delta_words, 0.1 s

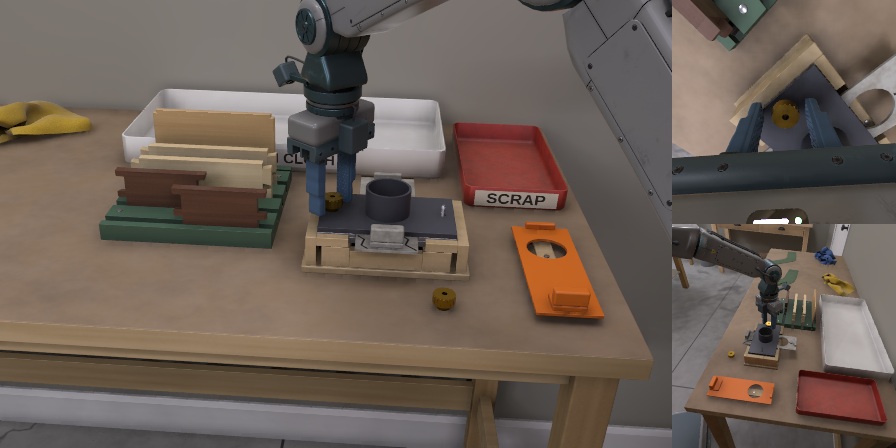R 3 421 862, 0 100 1, 66 -1 75, 42. Camera 496, 1 47 88, 100 -2 0

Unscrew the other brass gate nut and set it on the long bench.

R right 0 ccw 6
